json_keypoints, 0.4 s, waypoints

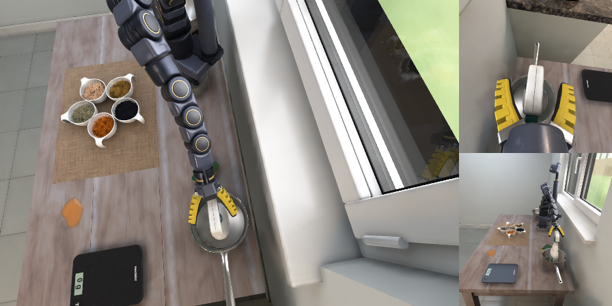R 390 447 258, 56 60 -57, 73 -68 0, 67. Camera 389 504 775, -26 -21 -94, -58 81 -2
{"arm": {"points": [322.7, 375.5, 326.5, 357.7, 477.1, 257.4, 421.7, 417.6, 257.7]}}

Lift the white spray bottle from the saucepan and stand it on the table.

{"arm": {"points": [322.6, 375.5, 326.3, 372.9, 463.0, 257.5, 406.5, 431.7, 257.6]}}
